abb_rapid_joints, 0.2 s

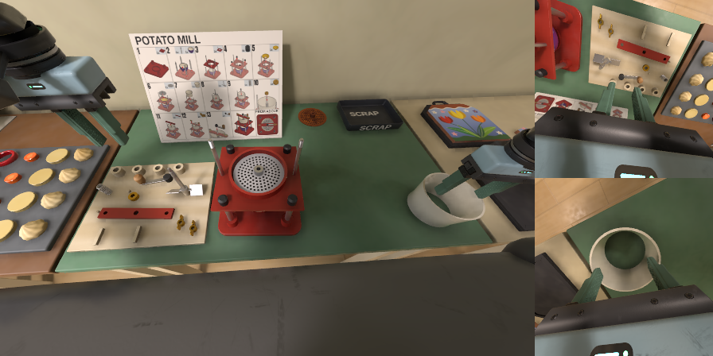R joints 121 93 -90 122 -89 92 -140, 365 -461 97, 0 -1 -100, 17 99 -1, 78. L joints 133 55 -82 112 106 -104 60, 450 264 224, -1 -1 -100, 0 100 -1, 31. Torso joints 381. Base. Head -4 56. Camera 194 -4 451, 55 -4 -83, -7 -100 0
T_ROB_R: MoveAbsJ [121.4,92.5,-90.0,122.4,-89.1,92.4,-140.5], vmax, fine, tool0;
T_ROB_R: g_MoveTo 78.4;
T_ROB_L: MoveAbsJ [132.8,54.6,-82.3,111.8,105.7,-104.4,59.7], vmax, fine, tool0;
T_ROB_L: g_MoveTo 30.5;
Set_torso [381.3];
Set_base [0.0,0.0,0.0];
Set_head [-3.8,56.4];

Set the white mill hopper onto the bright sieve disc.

T_ROB_R: MoveAbsJ [118.9,91.8,-91.6,121.9,-91.0,89.2,-140.1], vmax, fine, tool0;
Set_head [-3.7,56.3];
